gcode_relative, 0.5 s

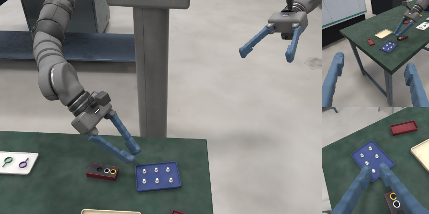R 690 47 73, 20 69 -69, 96 -29 -1, 15. L 433 381 242, 79 -51 -34, -60 -74 -29, 124. Camera 1200 181 639, -78 -9 -62, -12 99 0

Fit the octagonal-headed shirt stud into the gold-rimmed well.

T1 G91 G1 X1.6 Y3.0 Z-2.3 A-0.5 B0.0 C-0.2 S15.5
